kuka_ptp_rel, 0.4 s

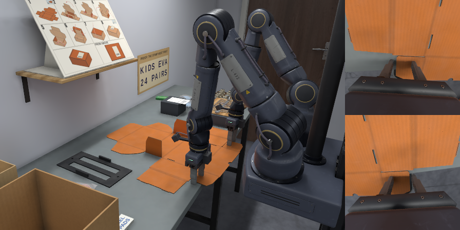R joints -13 40 -18 133 -27 8 27, 316 -176 13, 0 9 -100, -1 -100 -9, 50. L joints -12 40 -17 133 -31 9 29, 317 179 15, 0 -8 -100, -1 -100 8, 49. Torso joints 491. Base. Camera -51 1020 613, 46 -81 -37, -86 -51 3

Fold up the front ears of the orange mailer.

R: PTP_REL {A1 -1.06, A2 0.20, A3 0.01, A4 0.02, A5 0.47, A6 0.04, A7 0.62}
L: PTP_REL {A1 -1.46, A2 0.53, A3 -0.14, A4 0.02, A5 0.56, A6 -0.22, A7 0.88}
L: GRIP(49.6)
